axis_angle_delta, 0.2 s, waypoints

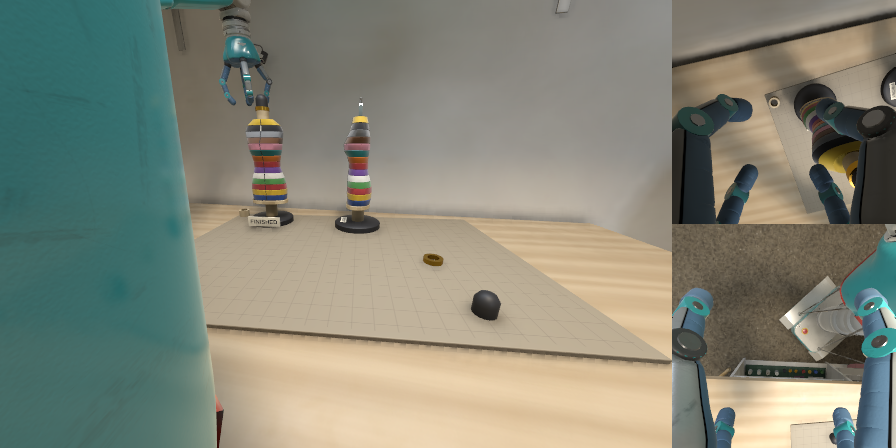R 312 -221 369, -28 -20 -94, -9 98 -19, 126, tips 0 -73 123, 72 0 123, 0 72 123, -72 0 123. L 318 752 314, 10 6 -99, 97 -22 9, 68, tips 0 40 123, 40 0 123, 0 -41 123, -40 0 123. Base. Head 56 18. Camera 130 77 189, 54 78 -31, 82 -57 0

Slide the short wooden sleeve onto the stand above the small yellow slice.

right position: 0.0 0.0 0.0; ring: 0.0 0.0 0.0
left position: -3.2 2.0 -4.2; rotation: -0.33 0.61 -0.72 4.9; gripper: 6.7; thumb: 0.0 0.0 0.0; index: 0.1 0.0 0.0; middle: 0.0 0.0 0.0; ring: 0.0 0.0 0.0
base: 0.0 0.0 0.0
head: -0.2 0.1
